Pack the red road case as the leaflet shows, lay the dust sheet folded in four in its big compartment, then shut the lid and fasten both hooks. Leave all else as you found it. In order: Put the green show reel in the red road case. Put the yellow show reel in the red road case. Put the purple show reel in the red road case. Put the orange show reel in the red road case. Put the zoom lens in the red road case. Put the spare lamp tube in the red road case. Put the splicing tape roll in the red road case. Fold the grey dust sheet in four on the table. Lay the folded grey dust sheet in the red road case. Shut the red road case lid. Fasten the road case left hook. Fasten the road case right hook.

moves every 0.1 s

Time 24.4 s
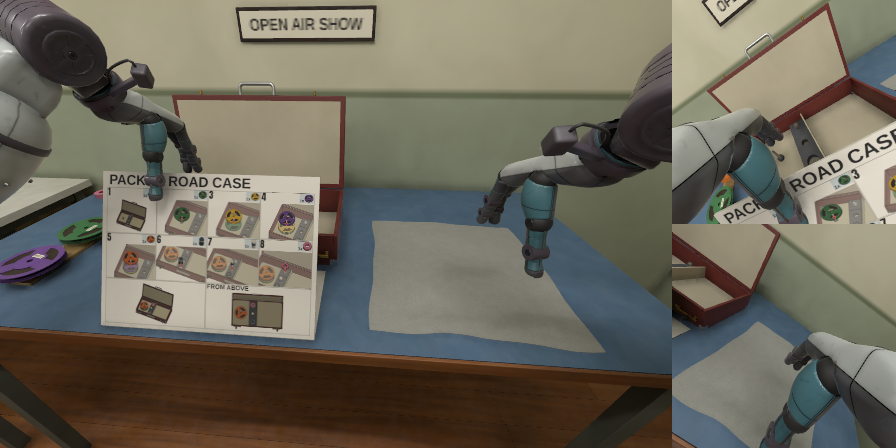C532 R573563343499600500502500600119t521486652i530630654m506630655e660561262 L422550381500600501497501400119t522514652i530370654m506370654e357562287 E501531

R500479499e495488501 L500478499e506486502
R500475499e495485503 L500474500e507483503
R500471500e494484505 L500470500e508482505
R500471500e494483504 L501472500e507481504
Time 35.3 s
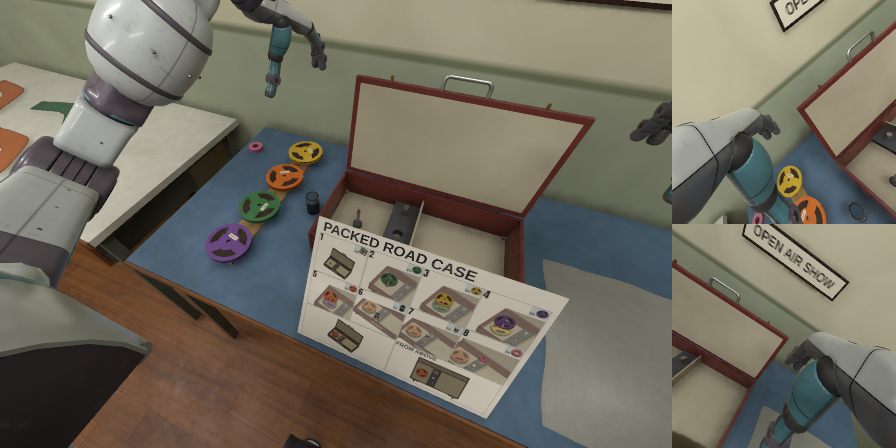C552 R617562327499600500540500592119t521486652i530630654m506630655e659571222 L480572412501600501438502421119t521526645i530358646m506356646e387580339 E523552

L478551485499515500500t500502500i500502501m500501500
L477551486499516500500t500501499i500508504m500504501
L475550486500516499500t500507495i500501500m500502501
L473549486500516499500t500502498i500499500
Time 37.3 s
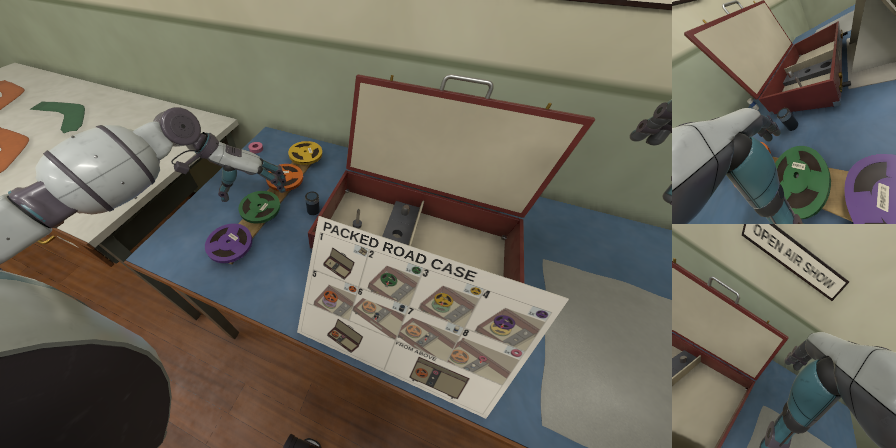C552 R617562328499600500540500592119t521486652i530630654m506630655e659570222 L443642393502600501403502475119t521525645i530360647m506359648e353589297 E523552

L503522499500501501500
L503525499
L502522500
L501521500
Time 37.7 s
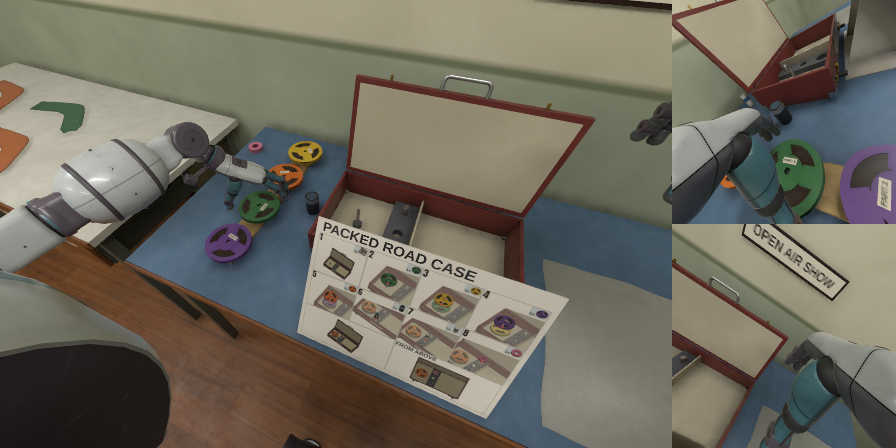C552 R617562327499600500540500592119t521486652i530630654m506630655e658570222 L443651393501600501403501476119t521525645i530360647m506359648e355594297 E523552

L500517500
L500510499
hold
hold
Lt500499501i500501501m500501501
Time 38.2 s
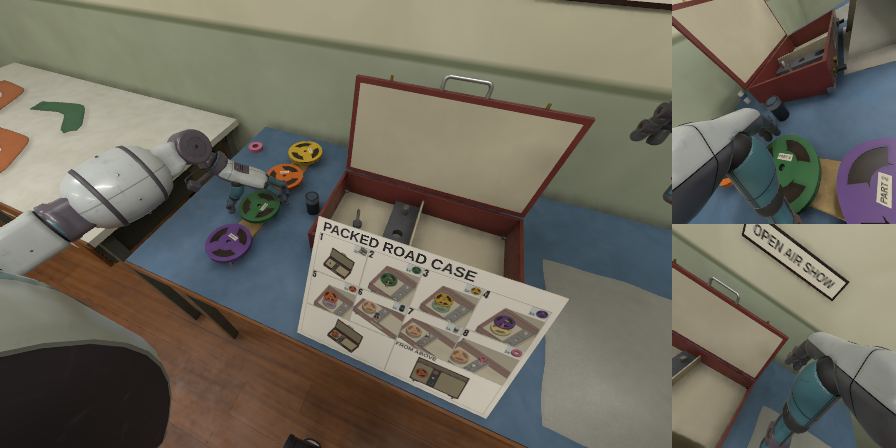C552 R617562327499600500540500592119t521486652i530630654m506630655e659570222 L443655393501600501403501476119t521525645i530359647m506359648e356596296 E523552

Lt500496503i500505503m500504503
Lt500492505i500508505m500508505
Lt500489506i500511506m500510506
Lt500488505i500511505m500511504
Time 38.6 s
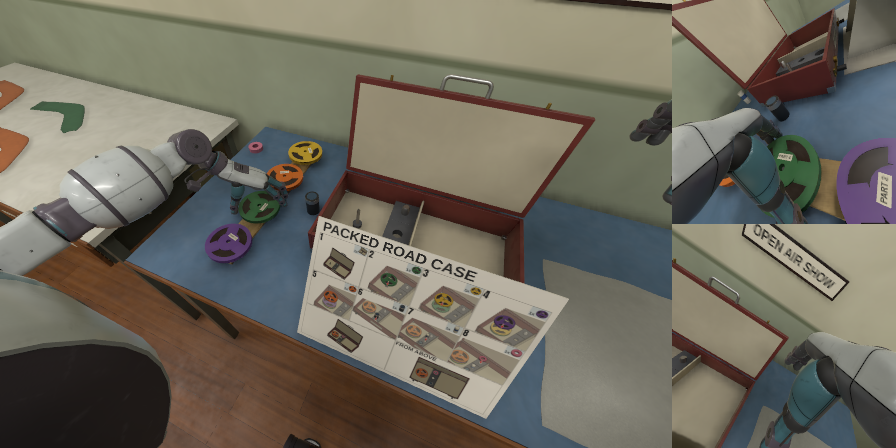C552 R617562327499600500540500592119t521486652i530630654m506630655e659570222 L443655393501600501403501476119t521516651i530368653m506368654e356596296 E523552

Lt500488503i500512503m500511502
Lt501500500i500501500m500511500
Lt500496501i500502501m500499500
Lt500480505i500509503m500503501
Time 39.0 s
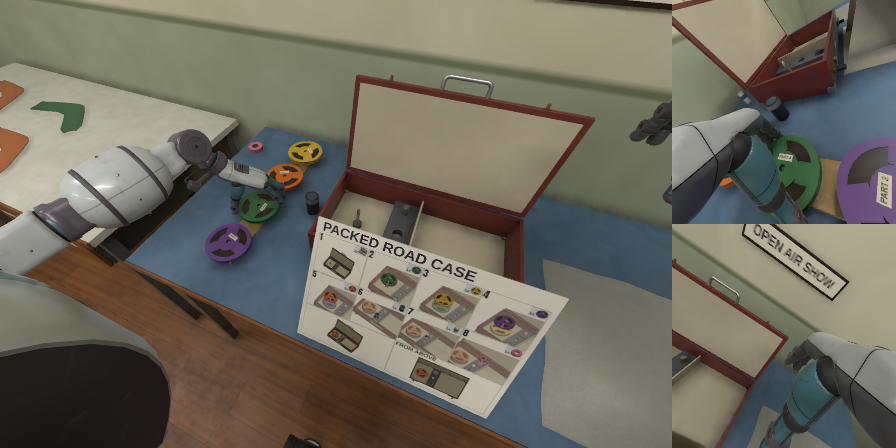C552 R617562327499600500540500592119t521486652i530630654m506630655e659570222 L443655393501600501403501476119t522516651i530370653m506373654e356596296 E523552

Lt500464506i499520505m500507501
Lt500459505i499526505m500513501
L501497500t501461505
L501491500t501459505i499530505m501517500
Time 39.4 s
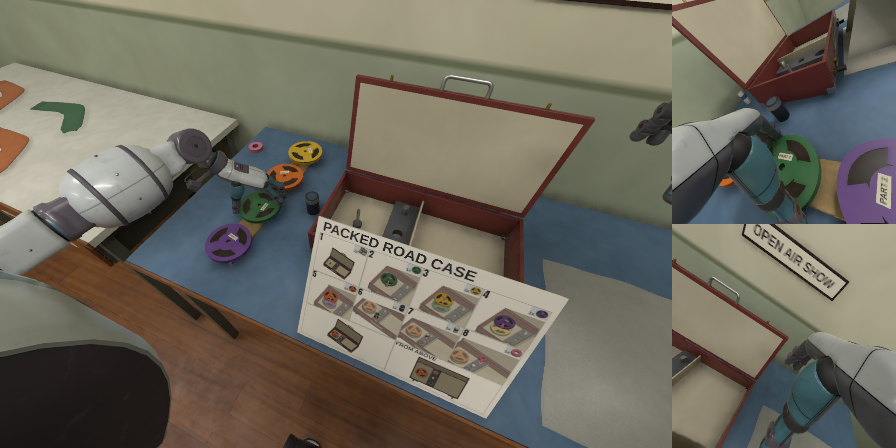C552 R617562327499600500540500592119t521486652i530630654m506630655e659570222 L444654393501600501403501476119t521513652i530371654m505373655e356596296 E523552

L500483501i499529505
L500477500i499528505
L509473498
L521471495
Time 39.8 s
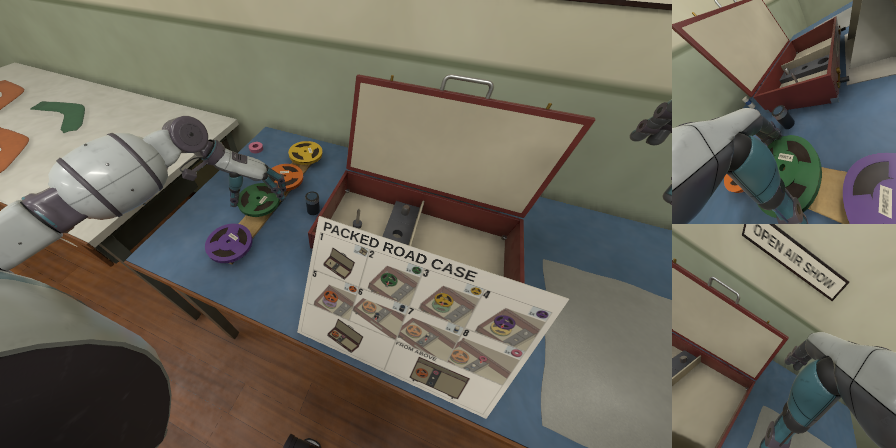C552 R617561327499600500540500592119t521486652i530630654m506630655e659570222 L446645393501600501403501476119t521514652i530372654m506374654e355592298 E523552

L535472492499501500500
L544477490
L550482489500501500500
L552485489500501499500
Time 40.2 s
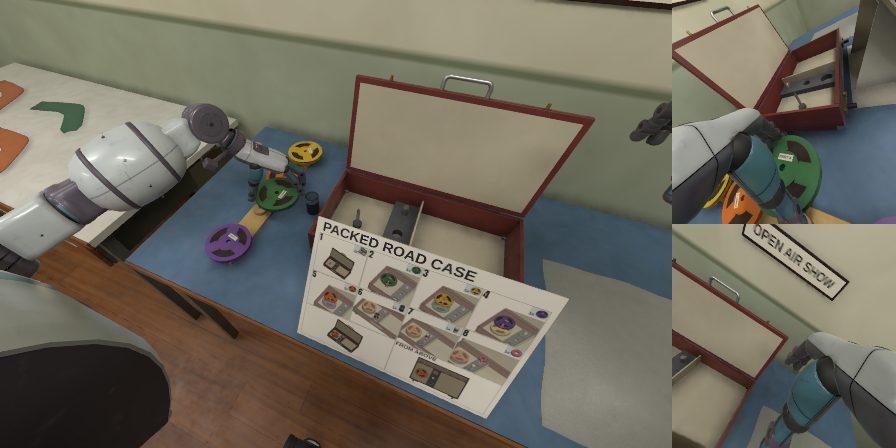C552 R617562327499600500540500592119t521486652i530630654m506630655e658570222 L464636388501600500403501477119t521514652i530372654m506374654e359594304 E523552

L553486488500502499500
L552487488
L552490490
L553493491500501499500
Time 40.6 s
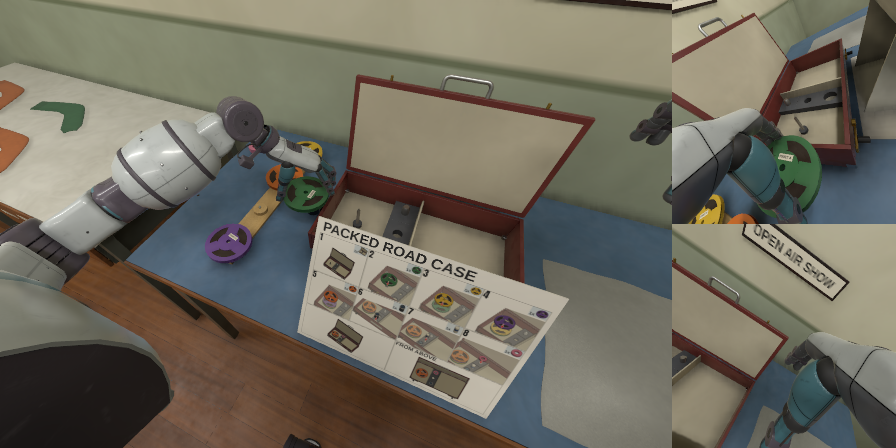C552 R617562327499600500540500592119t521486652i530630654m506630655e659570222 L485632384501600500402501479119t521514652i530372654m506374654e371602312 E523552

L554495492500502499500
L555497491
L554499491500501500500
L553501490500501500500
